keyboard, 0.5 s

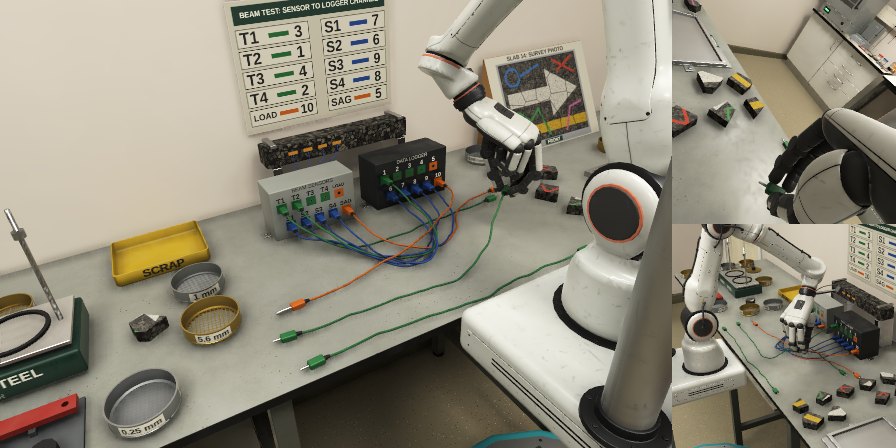R 327 426 877, 2 100 2, 85 -1 -53, 9, tips 21 51 176, 33 81 178, 9 81 177, -15 60 79, -31 60 72. Base. Camera 539, -4 49 87, 100 9 0

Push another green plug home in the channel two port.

> a66 r6 w38 q20 x9
